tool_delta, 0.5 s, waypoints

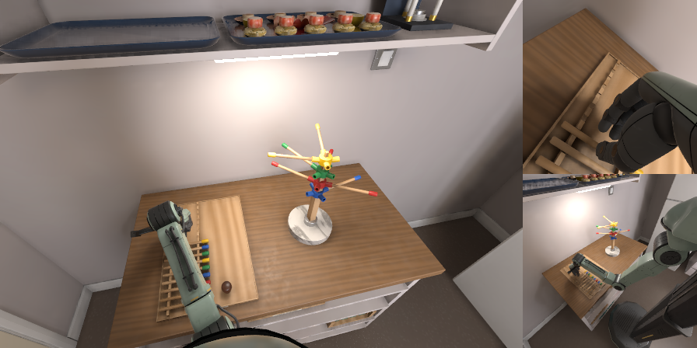R -302 764 463, 4 99 -15, -21 16 97, 13, tips 19 40 148, 30 72 150, 8 72 150, -13 49 80. Base. Head -11 43. Camera 821, 0 68 73, 100 0 0

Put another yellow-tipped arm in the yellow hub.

R502503527500502501500t500500500i500500500m500500500r500500500 B500500500
